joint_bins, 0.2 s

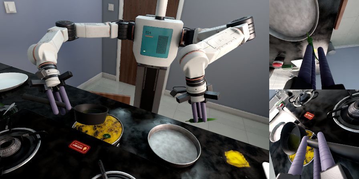R joints 90 57 87 77 109 48 106, 819 -288 134, 56 57 -60, 82 -50 28, 33. L joints 114 26 59 78 -45 -109 -16, 705 222 120, 3 36 -93, -99 10 1, 20. Torso joints 704. Camera 1270 8 518, -87 -9 -49, -15 98 10

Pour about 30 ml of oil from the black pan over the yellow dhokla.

126 119 132 117 133 133 114 0 125 138 132 126 115 126 98 38 128
